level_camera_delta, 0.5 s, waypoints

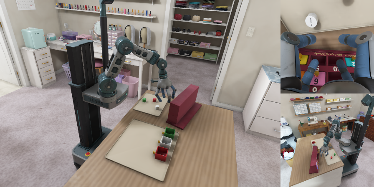R 225 647 1069, 23 96 -14, 95 -19 25, 76, tips 0 -47 158, 48 0 157, 0 48 158, -46 0 158. Base. Camera 744, 2 50 87, 100 -5 0

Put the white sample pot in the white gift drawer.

R442522488516499526474t500514500i485500500m500485499r515500499 B500500500
